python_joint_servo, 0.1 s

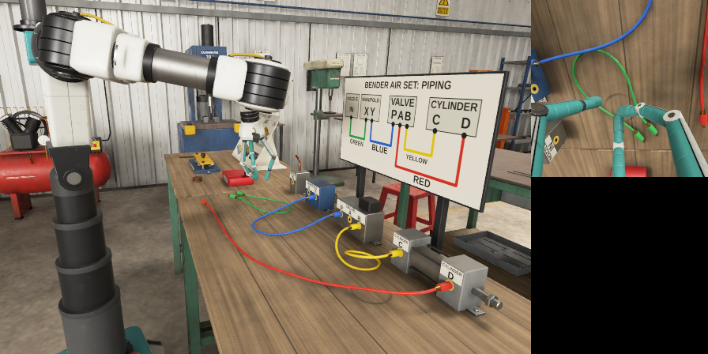R joints 77 39 -84 98 -107 77 111, 546 -69 112, 18 12 -98, -62 79 -2, 17, tips 0 -35 199, 4 0 198, -6 1 198. Torso joints 422. Camera -57 -1014 419, 54 80 -27, 83 -56 0
arm.servo_j([1.342, 0.683, -1.469, 1.708, -1.859, 1.350, 1.931])
arm.gripper.move(0.017)
arm.move_thumb(0.000, -0.035, 0.199)
arm.move_index(0.004, 0.000, 0.198)
arm.move_middle(-0.006, 0.001, 0.198)
torso.move(0.422)

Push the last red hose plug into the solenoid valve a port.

arm.servo_j([1.320, 0.679, -1.475, 1.775, -1.793, 1.317, 1.655])
arm.gripper.move(0.002)
arm.move_index(0.000, 0.000, 0.196)
arm.move_middle(0.000, 0.001, 0.196)
